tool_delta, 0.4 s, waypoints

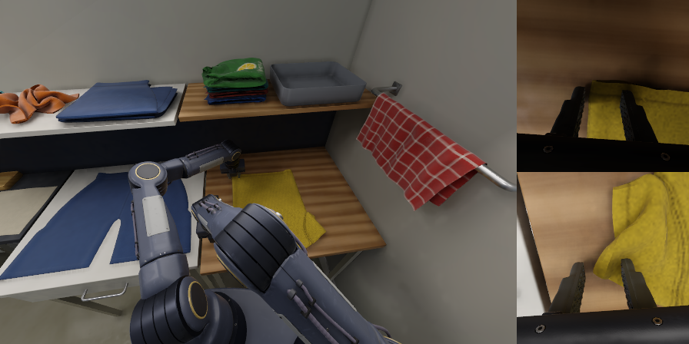R -151 688 312, -1 100 5, 99 0 13, 37. L -121 690 642, -4 96 27, 99 0 13, 36. Base. Head 14 46. Camera 1469, 0 72 70, 100 0 0

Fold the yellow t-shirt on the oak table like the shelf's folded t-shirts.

R498500506 L498501506 B500500500 E499500
